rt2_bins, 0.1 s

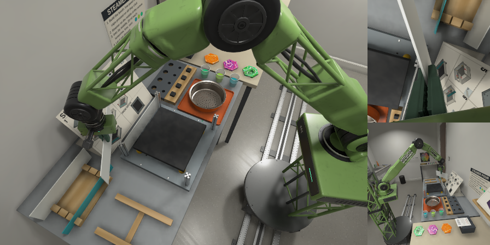R 969 124 219, 2 0 -100, 97 24 2, 2. Base. Camera 646 458 938, 5 -53 -84, -99 -12 2

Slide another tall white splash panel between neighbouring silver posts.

0 112 112 128 128 127 143 255 128 128 128
